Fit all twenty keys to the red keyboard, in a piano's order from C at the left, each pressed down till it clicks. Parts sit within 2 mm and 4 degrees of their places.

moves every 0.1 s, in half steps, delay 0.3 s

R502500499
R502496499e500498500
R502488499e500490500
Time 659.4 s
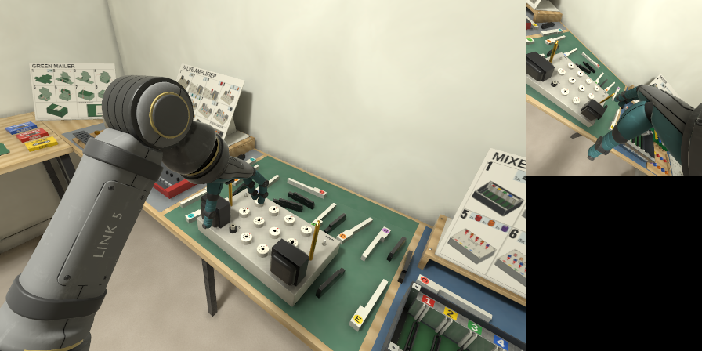C534 R493572336500600500574500567081t513490603i518589604m503590605e452585272

R502476499e501478502
R503462500e500462500
R503448500e502452503
R503436500e508452519
R502428499e523466545
R500430500e519462540
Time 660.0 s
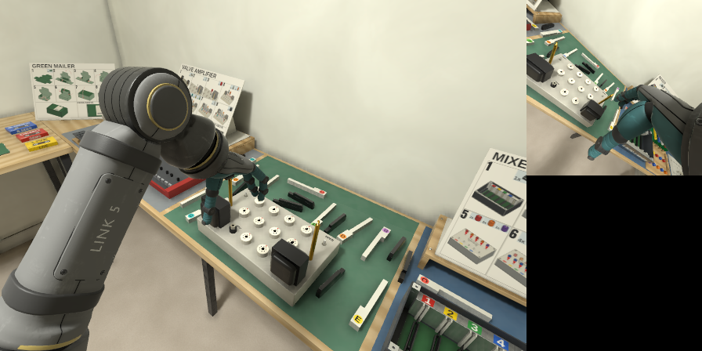C534 R493569336500600500574500567081t513490603i518589604m503590605e452582272

R502436499e513456525
R502438499e507450513
R502438499e503444505
R503438500e502440503
R503438500e500438500
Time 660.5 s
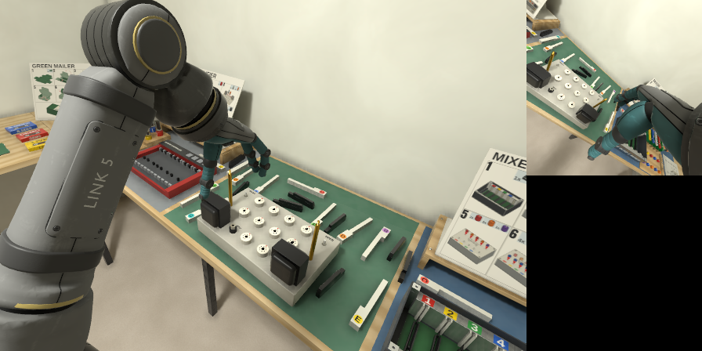C534 R493556336500600500574500567081t513490603i518589604m503590605e455574278

R503438500e500440503
R502436499e500440503
R502436499e499438498
R502438499e498434494
R502440499e495434489
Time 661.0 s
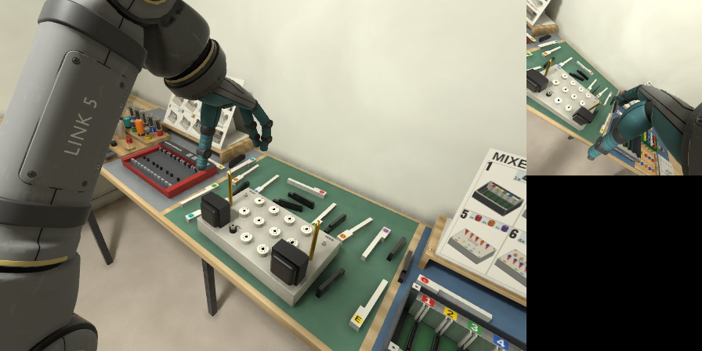C534 R493545336500600500574500567081t513490603i518589604m503590605e455563278

R503440500e501442502
R503440500e499438498
R503440500e498438497
R502438499e501442502
R502440499e495434489
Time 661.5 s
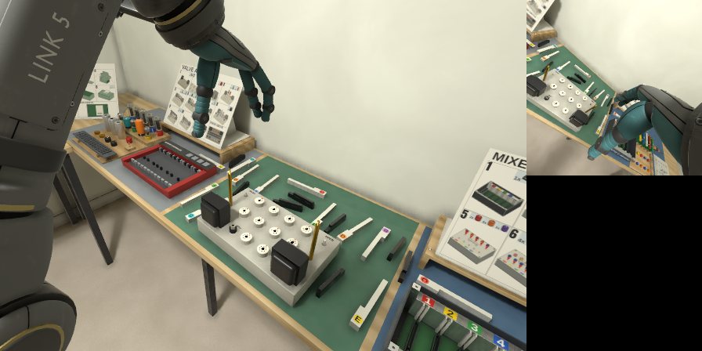C534 R493534336500600500574500567081t513490603i518589604m503590605e455551278

R502448499e483420463
R502460499e477424455
Re482446464
R502488499
hold
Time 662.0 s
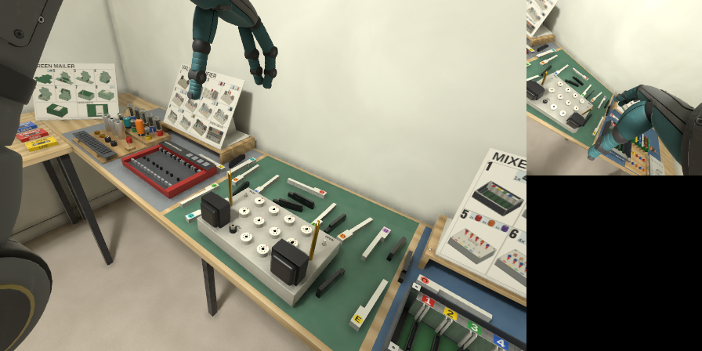C534 R494522336500600500574500567081t513490603i518589604m503590605e454539277

hold
hold
Rt500501500i500499500m500499500
Rt500506501i500494501m500493500
Rt500511501i500489501m500488500
Rt500515501i500486501m500488500
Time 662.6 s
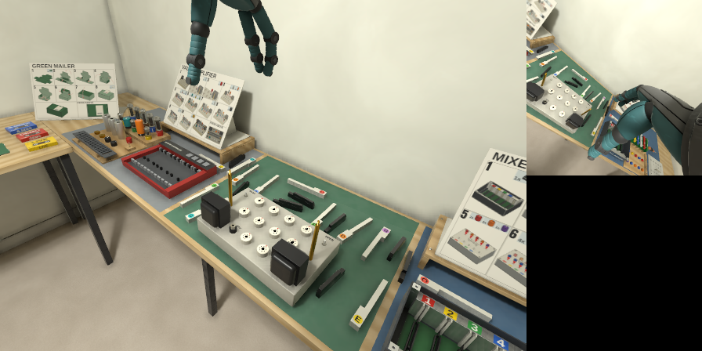C534 R493519336500600500574500567081t513490603i518589604m503590605e452532272

Rt500513500i500488500m500488500
Rt500511500i500489500m500488500
Rt500512500i500489500m500488500
Rt500513500i500488500m500488500
Rt500501500i500499500m500499500
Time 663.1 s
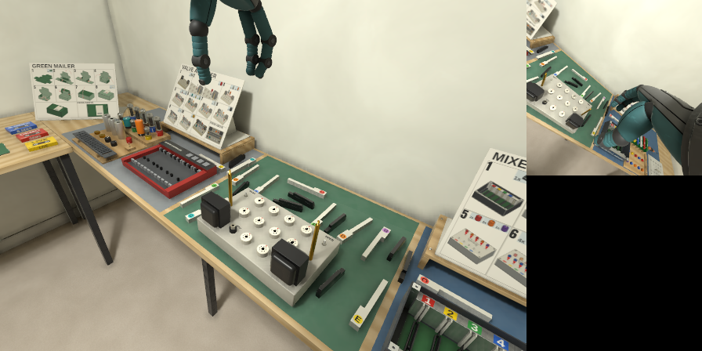C534 R493519336500600500574500567054t513506605i518572606m503574605e452532272

Rt501509498i500494498m500497499
Rt500501500i500496500m500496500
Rt500503500
Ri500500501m500498500
Rt501511498i500494498m500497499
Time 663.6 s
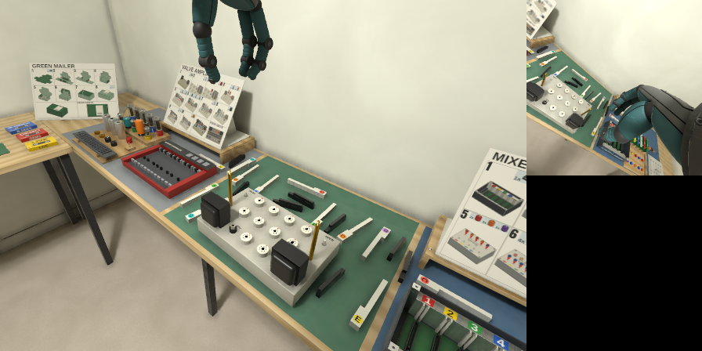C534 R493519336500600500574500567031t513519604i518560605m503563605e452532272

Rt500502500i500499500m500498500
Rt500506499i500495499m500497500
Rt499496501i500502501m500500501
hold
Rm500501500
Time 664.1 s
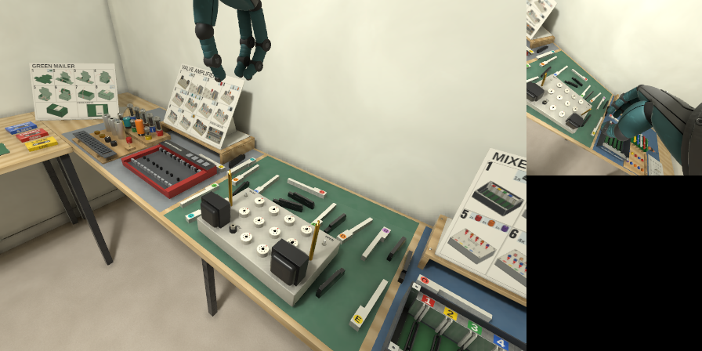C534 R493519336500600500574500567020t513524604i518556605m504557605e452532272

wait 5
R503498498
hold
hold
hold
R506498491
R510498480
